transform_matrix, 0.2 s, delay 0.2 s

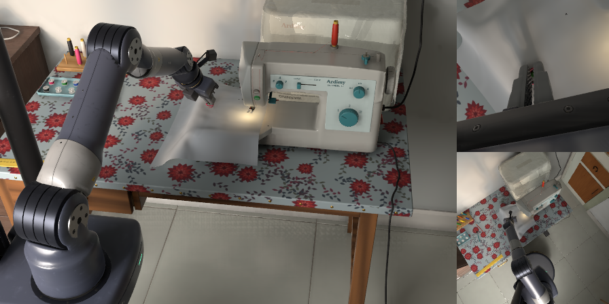R 204 696 90, 23 48 -84, 90 -43 0, 6. Camera 571 -722 1077, -17 76 -63, 98 18 -5
matrix: 0.365 0.902 0.229 0.204 0.762 -0.431 0.484 0.696 0.535 -0.003 -0.845 0.090; gripper: 0.006

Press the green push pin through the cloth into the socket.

matrix: 0.369 0.902 0.222 0.204 0.773 -0.431 0.466 0.696 0.516 -0.001 -0.856 0.088; gripper: 0.000
